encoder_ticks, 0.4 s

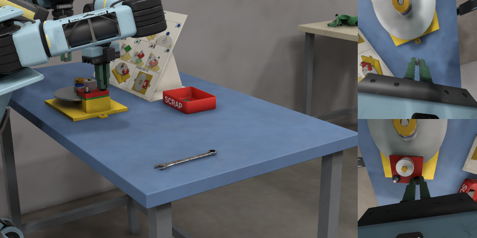R joints 131 25 -97 118 -82 83 165, 395 -58 89, 1 0 -100, 96 29 1, 12. L joints 134 49 -92 130 104 -91 138, 378 182 134, 0 0 -100, -83 55 0, 12. Torso joints 386. Base. Camera -326 -1636 533, 50 81 -31, 84 -54 -2
3534,2331,944,3395,1119,2994,3929,12,3569,2600,1002,3524,3230,1015,3614,12,386,0,0,2048

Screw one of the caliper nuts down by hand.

3528,2333,951,3395,1116,3000,3829,27,3569,2600,1002,3523,3231,1015,3614,0,386,0,0,2048
